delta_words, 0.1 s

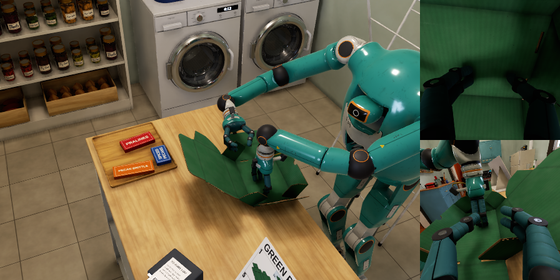R 121 1092 1242, 23 9 -97, -97 10 -22, 36, tips 0 -27 146, 12 26 147, -12 26 147. L 189 1175 1117, 0 100 1, 26 1 -97, 60, tips 0 39 146, 12 -38 147, -12 -37 147. Base. Camera 2044, 0 65 76, 100 0 0

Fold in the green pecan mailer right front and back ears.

R right 13 down 3 away 1 tipaway 0 close 1t500501500i500500500m500500500 L right 1 down 9 near 2 tipaway 0 open 4t500502501i500496501m500498501 B500500500
